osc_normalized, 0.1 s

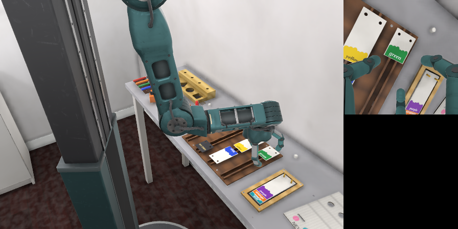R 422 124 57, 30 11 -95, 49 -87 6, 83, tips 0 -50 152, 43 25 153, -43 25 153. Base. Camera 151 -603 752, -5 81 -58, 100 2 -5

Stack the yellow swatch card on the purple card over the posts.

[-0.033, 0.110, 0.016, 0.033, 0.017, 0.005, -0.13, 0.000, 0.000, 0.000, 0.000, 0.000, 0.000, 0.000, 0.000, 0.000, 0.000, 0.000, 0.000]
